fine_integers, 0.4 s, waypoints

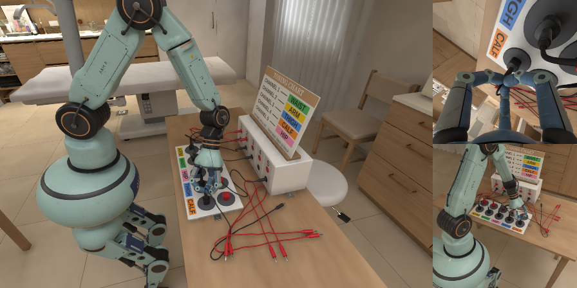R 306 -201 64, -26 -44 -86, 96 -6 -26, 1, tips 0 -9 132, 5 3 128, -9 5 133. Base. Camera 232 -704 612, 18 80 -57, 97 -24 -2
30593,-20112,6352,20479,20610,-7727,64,0,-887,13200,516,321,12809,-875,488,13256,0,0,0

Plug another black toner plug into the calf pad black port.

30462,-20173,4745,20486,20662,-7744,1299,0,892,11671,-1416,-773,10931,1611,-953,10675,-5,1,0
